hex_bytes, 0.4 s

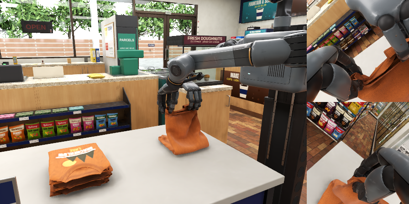R 181 257 930, 7 99 -15, 44 -17 -88, 0, tips 18 46 119, 25 59 124, 6 59 124, -13 55 121. L 69 257 870, 0 100 1, 43 1 -90, 0, tips 18 -46 120, 25 -60 124, 6 -59 124, -13 -55 121. Base. Camera 1221, 0 24 97, 100 0 0

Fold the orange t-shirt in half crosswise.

8095BA93F79C809804FFF8008008008008008008008008008008008008005F39A2800800800FFF800800800800800800800800800800800800800800800
